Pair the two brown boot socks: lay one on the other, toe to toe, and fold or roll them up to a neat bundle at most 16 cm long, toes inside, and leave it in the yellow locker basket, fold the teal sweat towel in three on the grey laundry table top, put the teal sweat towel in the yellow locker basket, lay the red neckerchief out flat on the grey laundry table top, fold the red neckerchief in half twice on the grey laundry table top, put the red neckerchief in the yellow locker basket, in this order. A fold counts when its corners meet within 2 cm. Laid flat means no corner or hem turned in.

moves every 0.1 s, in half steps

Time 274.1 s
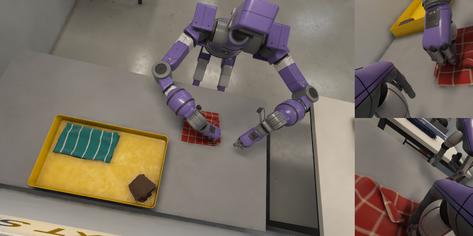C569 R573765326505600499597495476000t514540624i517549625m506543569r490541561e504721390 L608751314500600500582500557028t515483625i515424625m506457574r490459566e688719368

R494502501m500500497r500500497
R492502502m500500497
R492502502m500500497r500501497
R494502501m500500497
R495502503m500501498r500501498
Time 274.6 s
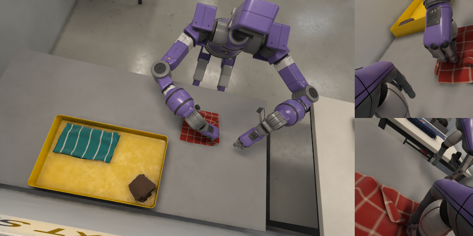C569 R571765327505600499597495476000t514540624i517549625m506543564r490542557e503721391 L608751314500600500582500557028t515483625i515424625m506457574r490459566e688719368

R492502502m500501498r500501498
R492502502
R492500502m500501499r500501499
R494500501
R494500501
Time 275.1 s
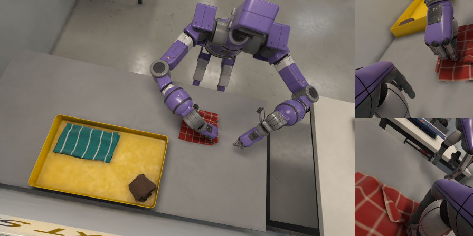C569 R569765327504600499597495476000t514540624i517549625m506545563r490543556e502721391 L608751314500600500582500557028t515483625i515424625m506457574r490459566e688719368

R494500501
R495500503
R495500503
R494500501
R494500501
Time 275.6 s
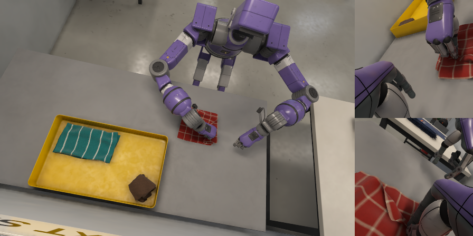C569 R567765328504600499597495476000t514540624i517549625m506545563r490543555e501721392 L608751314500600500582500557028t515483625i515424625m506457574r490459566e688719368

R494500501
R494500501
R494500501
R494500501
hold
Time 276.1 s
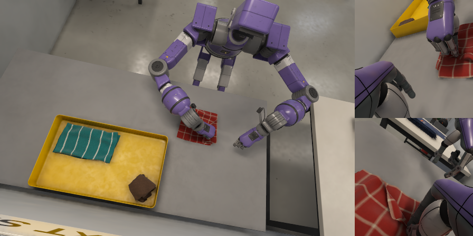C569 R566765328504600499597495476000t514540624i517549625m506545563r490543555e500721393 L608751314500600500582500557028t515483625i515424625m506457574r490459566e688719368

hold
hold
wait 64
R500482500e497484499 L495500503500492500500t500502500i500498500
R497462504501502502500 L486500507500484500500
R484452517501512502500 L471500514500470500500
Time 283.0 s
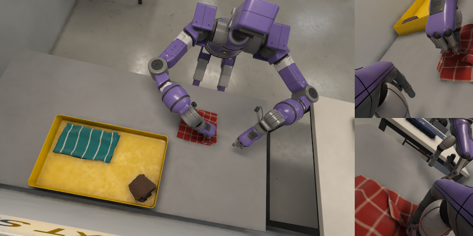C569 R566761328504600499597496475000t514540624i517549625m506545563r490543555e500718393 L606751315500600500578500562030t514484625i515422625m506457574r490459566e687719368

R470456533502524504500 L459502521500456500500
R458464541503532505500 L452504524500450500500
R456472545503536505500 L450504525500448500500
R456486545502534504500 L453506526500448500500
R456496545501532502500 L455506527500446500500e439502473
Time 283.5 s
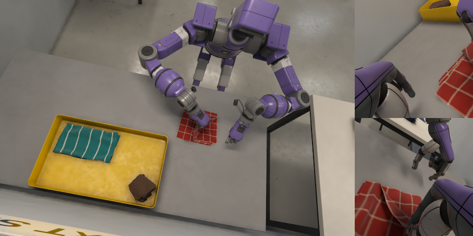C569 R554753340500600500585500447000t514540624i517549625m506545563r490543555e487712406 L593753322500600500540500592030t514485625i515422625m506457574r490459566e677721362

R460502540500528500500 L462506526500452500500
R467504532502522499500 L470504520499462498500
R482502518502512499500 L485502510499478498500
R494500505e494492510 L495502503
hold
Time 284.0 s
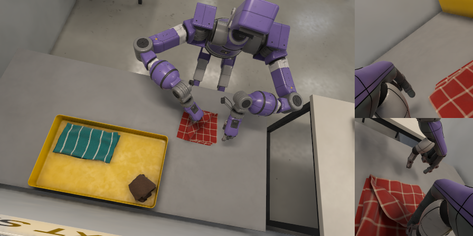C569 R548753346500600500577500436000t514540624i517549625m506545563r490543555e481711416 L588753325500600499517501599030t514485625i515422625m506457574r490459566e666721359

hold
L500500500
hold
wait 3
L487518505503498501500
L475536508503496501500
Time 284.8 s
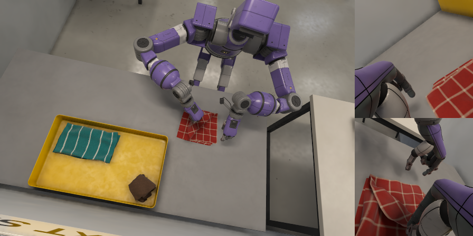C569 R549753346500600500577500436000t514540624i517549625m506545563r490543555e481710416 L586756326500600501516499599030t514485625i515422625m506457574r490459566e665722358

L471550508502494499500
L475556508502494499500
L485546505
L495528503e499508503
L498512501
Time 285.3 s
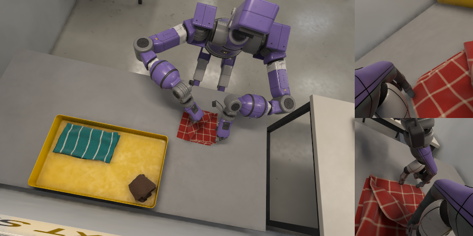C569 R549753346500600500577500436000t514540624i517549625m506545563r490543555e481710416 L582766327500600501513499599030t514485625i515422625m506457574r490459566e660728359

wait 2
Li501499500
Lt501496500i501503500
Lt501494500i501505500
L500508500
Lt500495500
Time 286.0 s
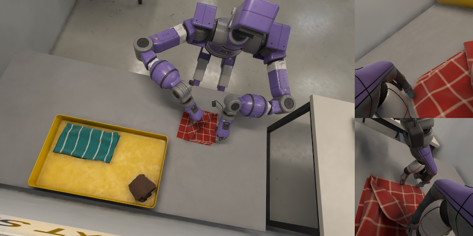C569 R548753346500600500577500436000t514540624i517549625m506545563r490543555e481710416 L582766327500600501513499599025t515481625i515425625m506457574r490459566e660727359

Lt500495500i500504500
Li500504500
Lt500495500i500504500
Lt500495499i500504500
Lt500495499i500504500
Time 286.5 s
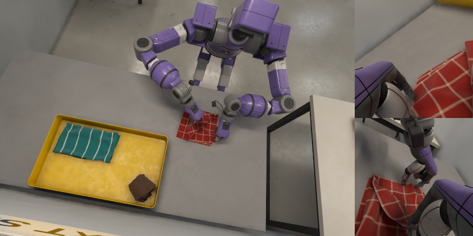C569 R548753346500600500577500436000t514540624i517549625m506545563r490543555e481710416 L582766327500600501513499599018t515475625i515428625m506457574r490459566e660727359

Lt500495500i500504500
Li500504500
Lt500497500i500504500
Lt500496500i500505500
L503510501t500496500
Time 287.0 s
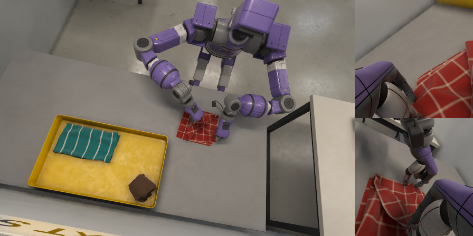C569 R548753346500600500577500436000t514540624i517549625m506545563r490543555e481710416 L582766327500600501513499599011t515470624i515431625m507457574r490459566e660727359

Lt500496500i500505500
Lt500496500i500505500
Lt500496500i500505500
L502508504t500496500i501505500
Lt500495500i501506500
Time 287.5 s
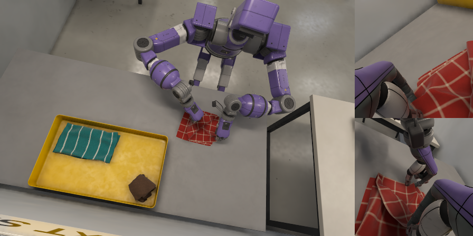C569 R548753346500600500577500436000t514540624i517549625m506545563r490543555e481710416 L582766327500600501513499599003t515464625i515436626m507457574r490459566e660727359

L501510502t500495500i501506500
Lt500495500i500506500
L501508502t500495500i500506500
Lt500494500i501506500
Lt500494499i501507499
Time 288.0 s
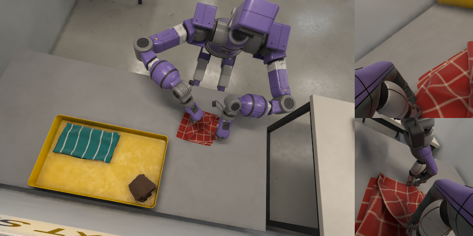C569 R548753346500600500577500436000t514540624i517549625m506545563r490543555e481710416 L582766327500600501513499599000t515459625i516442626m507457574r490459566e660727359

hold
Lt501489496i502513496m500500499r500500499
Lt502480491i504521491m500500497r500500497
Lt503473487i505527487
Lt503473488m500500497r500500497
Lm500500497r500500497
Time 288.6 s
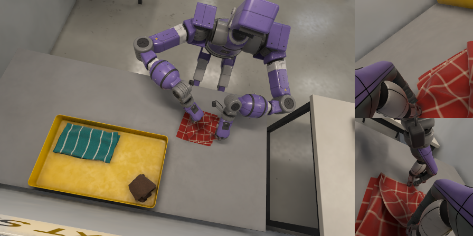C569 R548753346500600500577500436000t514540624i517549625m506545563r490543555e481710416 L582766327500600501513499599000t515457625i516445626m507457571r490459563e660727359

Lm500500497
Lm500500497r500500497
Lm500500497r500500497
Lm500500497
Lm500500497r500499497
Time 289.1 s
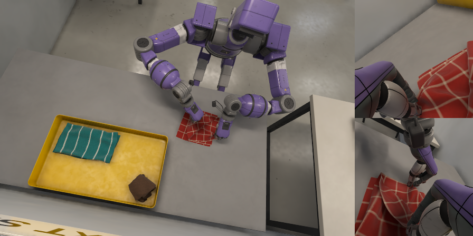C569 R548753346500600500577500436000t514540624i517549625m506545563r490543555e481710416 L582766327500600501513499599000t516457625i517444626m507456567r490459559e660727359

L502494499500500500500m500500497
L504480500m500499498
L507464501m500499498r499499499
L509456500502502499500m500499499
L506462499r500499499
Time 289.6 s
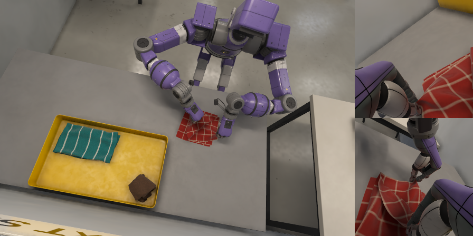C569 R548753346500600500577500436000t514540624i517549625m506545563r490543555e481710416 L583759327500600501514499599000t516457625i517444626m507455563r490458556e661725358

L504480498
hold
hold
hold
R500498500500502500500 L502496499
R502482495500510500500 L513480498498500501500
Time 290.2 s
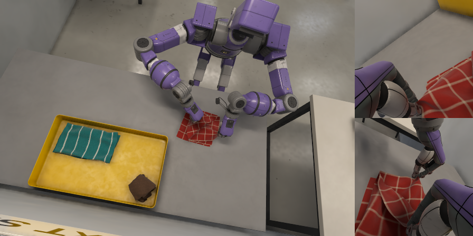C569 R548753346500600500577500436000t514540624i517549625m506545563r490543555e481710416 L584756327500600502514498599000t516457625i517444626m507455563r490457556e661723358

R504464491497520499500 L527460495496502502500
R509440482496530497500 L544434489496504500500e542464503
R511420474496538497500 L558410482494506501500e553450507
R512410462494542496500 L562402473491508500500e557450511
R512410453490544494500 L563404466489512501500e553456516
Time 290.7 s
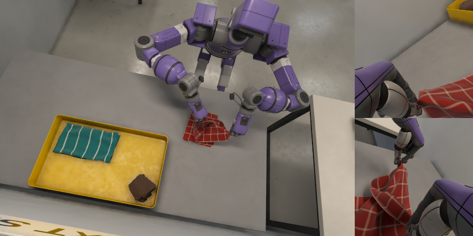C569 R551736339502600497555496417000t514540624i517549625m506545563r490543555e483703412 L596738323499600496518504598000t516457625i517444626m507455563r490457556e672714359

R513412442487542493500 L561406456486516503500e553462520
R514412435486540494500 L560406450485518505500e552464523
R514412430485538496500 L561408447485518505500
R511412429483538497500 L557410444485518505500
R508408427480534497500 L548406440481516507500
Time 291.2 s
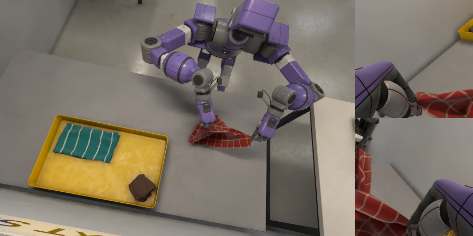C569 R554713322504598483521483404000t514540624i517549625m506545563r490543555e492693400 L611713309494598483533518593000t516457625i517444626m507455563r490457556e685705365

R503408427476526497500e544458467 L535406437479512508500
R499410427474516497500e540462473 L518408435478508509500
R492410428474510497500e536472477 L506408432476504510500
R488408428472504498500e533474481 L496408430474502511500
R487408426470502499500 L490406427471500510500
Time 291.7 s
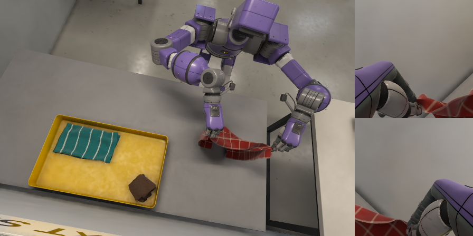C569 R553688301503592462506462408000t514540624i517549625m506545563r490543555e503683393 L616688291484592465537538585000t516456625i517444626m507455563r490457556e681698363

R486410424470500499500 L488410423472498512500
R483416419468500498500 L485416418472498512500
R482434406466502499500 L484436407471498513500
R481456395466502499500e557504467 L482458397469498514500e444488483
R480486389466502499500e563512461 L480486389467496514500e444498483
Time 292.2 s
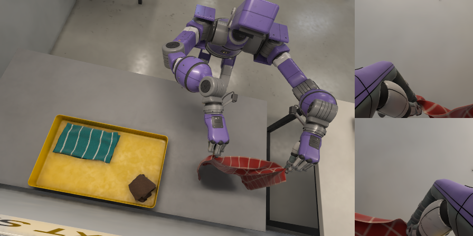C569 R549668277504579438505438421000t514539624i517549625m506545563r490543555e516680386 L611668267475579444531561572000t516456625i517444626m507455563r490457556e666691358

R480504389466504499500e573516463 L482504388468494512500
R482512406472504498500e581518466 L483512408473496509500
R486510433479502499500 L485508436481498507500
R492508466487502502500 L494508467489498505500
hold
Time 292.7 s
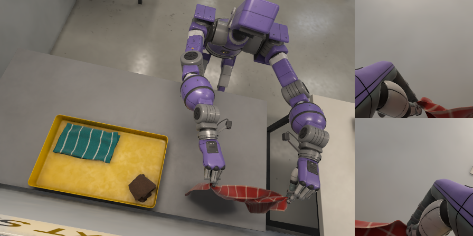C569 R546669257503565424502424435000t514539624i517548625m506545563r490543555e535683378 L608668246471565430524576560000t515456625i517444626m507455563r490457556e652690356

L499502498
R499502498
hold
hold
hold
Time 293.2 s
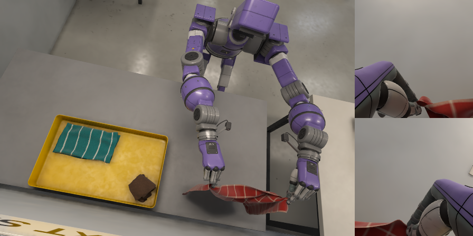C569 R545669256502564423503423436000t514539624i517548625m506545563r490543555e535683378 L608669246471564429524576560000t515455624i517444626m507455563r490457556e652690356

hold
Lt503476489
hold
hold
hold
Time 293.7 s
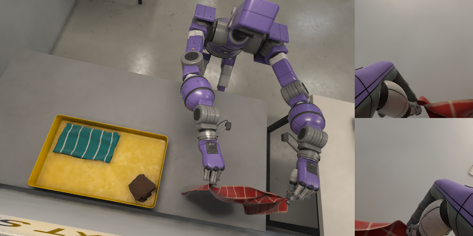C569 R545669256502564423503423436000t514539624i517548625m506545563r490543555e535683378 L608669246471564429524577560000t515455624i517443626m507455563r490457556e652690356

hold
hold
hold
hold
L500500500
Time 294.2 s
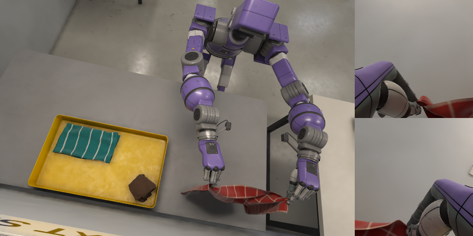C569 R545669256502564423503423436000t514539624i517548625m506545563r490543555e535683378 L608669246471564429524577560000t515455624i517443627m507455563r490457556e652691356

hold
hold
hold
hold
hold
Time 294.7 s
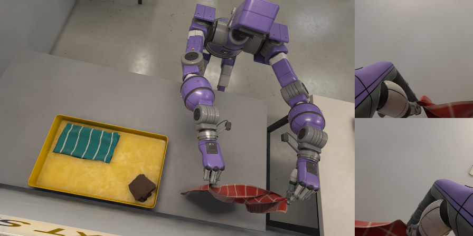C569 R545669256502564423503423436000t514539624i517548625m506545563r490543555e535683378 L608669246471564429524577560000t515455624i517443627m507455563r490457556e652690356

hold
hold
hold
hold
hold
hold
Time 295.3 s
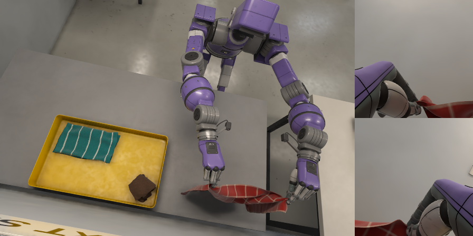C569 R545669256502564423503423436000t514539624i517548625m506545563r490543555e535683378 L608669246471564429524577560000t515455624i517443627m507455563r490457556e652690356

hold
hold
hold
L501500502500496500500
R498500505502500499500 L501502506504482498500
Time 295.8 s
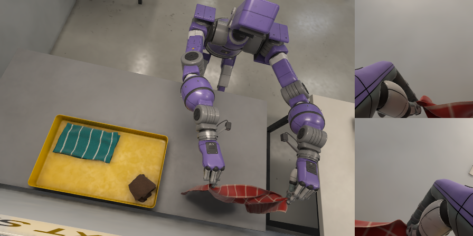C569 R545669257502564424503424436000t514539624i517548625m506545563r490543555e535683378 L608669246473565428522576561000t515455624i517443627m507455563r490457556e652691356

R496500513504500498500 L503502510505464497500
R492500520504500498500 L503500514505450497500
R491502522504500500500 L504498516504444500500
R493502522504498500500 L505500515506440499500
R493502522506498499500 L505500513506440499500
